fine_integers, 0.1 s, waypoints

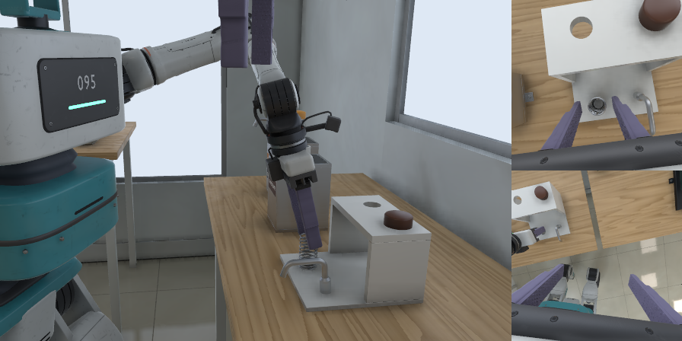R 422 -126 1156, 0 0 -100, 0 -100 0, 128. L 474 174 833, 24 9 -97, 35 -94 0, 60. Base. Camera 528 -621 1159, -19 95 -25, 98 20 2
42204,-12575,115608,-31410,-5,-6,12800,47436,17378,83302,-30196,-5479,-3922,6027,0,0,0

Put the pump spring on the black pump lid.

42217,-12558,115625,-31413,-7,-7,12800,47439,17367,81683,-30237,-5491,-3912,6027,-13,-3,0
